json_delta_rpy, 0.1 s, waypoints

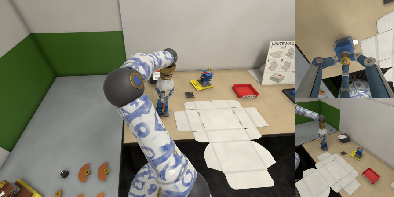R 502 -86 129, 0 1 -100, -86 -51 0, 20, tips 0 -17 147, 16 10 147, -14 10 146. Base. Head -15 47. Camera 17 130 691, 66 -17 -73, -26 -97 0

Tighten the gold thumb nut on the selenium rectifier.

{"arm": {"position": {"x": -0.2, "y": 0.6, "z": -0.6}, "rotation": {"roll": 0.0, "pitch": 0.1, "yaw": -27.1}, "grip": 0.04, "thumb": {"thumb_x": 0.0, "thumb_y": 8.4, "thumb_z": -3.7}, "index": {"index_x": -12.2, "index_y": -8.2, "index_z": -6.4}, "middle": {"middle_x": 8.0, "middle_y": -10.0, "middle_z": -5.0}}}
